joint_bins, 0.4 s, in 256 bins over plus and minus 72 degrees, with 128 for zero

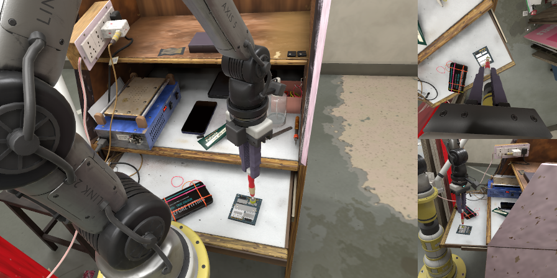R joints -20 -12 48 113 0 32 -168, 250 90 153, 0 0 -100, 14 -99 0, 15. Camera 27 -240 598, 30 69 -66, 86 -49 -12

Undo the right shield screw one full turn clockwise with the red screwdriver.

128 129 129 128 128 126 127 0
